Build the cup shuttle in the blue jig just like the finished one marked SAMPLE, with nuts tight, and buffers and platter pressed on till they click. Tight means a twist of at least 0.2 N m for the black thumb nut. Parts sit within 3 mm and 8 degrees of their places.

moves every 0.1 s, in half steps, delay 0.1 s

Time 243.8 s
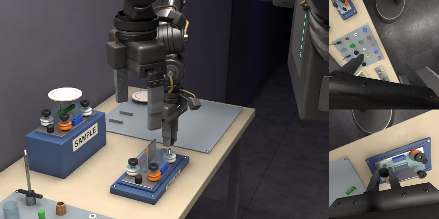C524 R507659557500600500450500414024e511556609 L491583438500600501549500413110e530501391

R501508502
hold
R500502500
hold
hold
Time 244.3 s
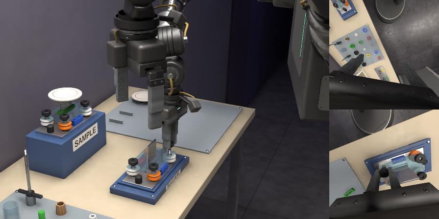C524 R507661557500600499450499414024e511557608 L491582438500600500548500413110e530501391

hold
hold
hold
R502502499502500499500
R502504499
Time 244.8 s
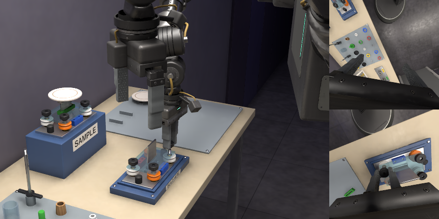C524 R507661557500600499450499414024e511557608 L491582439500600500549500413110e530501391

R502508499
R502508499
R502508499
R500508500
R500510500
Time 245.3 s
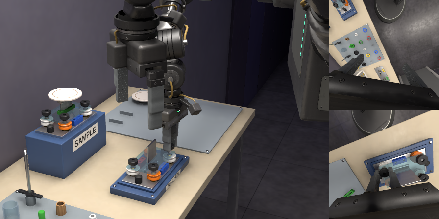C524 R507663557500600500450500414024e511559607 L491582438500600500548500413110e530501391

hold
R500504500
hold
hold
R500500500500538500500
R500500500500576500500
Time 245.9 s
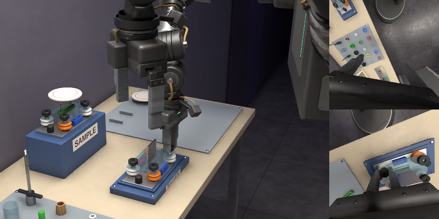C524 R507664557500600500443500418024e511560607 L491582438500600500548500413110e530501391

R500500500500606500500
R498500501500620500500
R498500501500628500500
R498500501500628500500e505520506
R498500501500628500500
